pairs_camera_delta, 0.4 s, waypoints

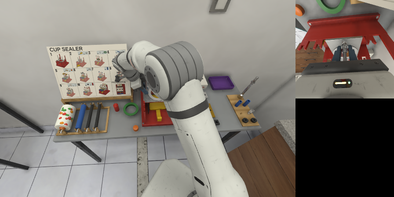R -11 -46 759, 45 51 74, -6 -80 59, 22. Base. Head 36 53. Camera 735, 0 -60 -80

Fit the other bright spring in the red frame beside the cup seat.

position x=-1 y=-1 z=-1 rotation rx=+0.0 ry=-0.1 rz=+0.0 grip=+10 | base forward=+0 left=+0 turn_left=+0.0
